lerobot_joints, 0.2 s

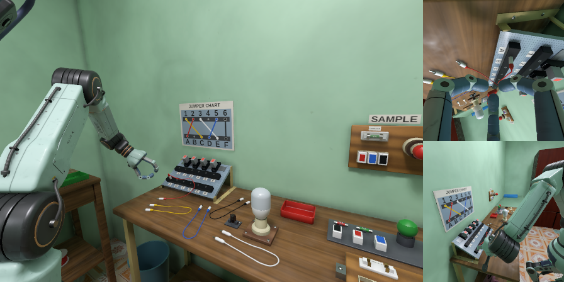R joints -43 30 94 -59 69 107, 475 220 109, 44 -57 -70, 69 -28 67, 18, tips 0 -17 133, 15 9 133, -15 9 132. Torso joints 172. Base. Camera -100 -491 418, 82 55 -19, 55 -84 -5
{"j1.pos": -43.4, "j2.pos": 29.9, "j3.pos": 94.3, "j4.pos": -58.8, "j5.pos": 69.2, "j6.pos": 106.9, "grip.pos": 13, "thumb_x.pos": 0.0, "thumb_y.pos": -17.0, "thumb_z.pos": 132.6, "index_x.pos": 14.6, "index_y.pos": 8.8, "index_z.pos": 132.9, "middle_x.pos": -14.6, "middle_y.pos": 8.6, "middle_z.pos": 132.4, "t1.pos": 171.6, "forward.pos": 0.0, "left.pos": 0.0, "turn_left.pos": 0.0}

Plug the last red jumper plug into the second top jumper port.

{"j1.pos": -38.7, "j2.pos": 24.0, "j3.pos": 99.8, "j4.pos": -50.6, "j5.pos": 60.3, "j6.pos": 100.6, "grip.pos": 13, "thumb_x.pos": 0.0, "thumb_y.pos": -16.9, "thumb_z.pos": 132.5, "index_x.pos": 14.6, "index_y.pos": 8.9, "index_z.pos": 132.8, "middle_x.pos": -14.7, "middle_y.pos": 8.8, "middle_z.pos": 132.3, "t1.pos": 171.6, "forward.pos": 0.1, "left.pos": 0.0, "turn_left.pos": 0.0}
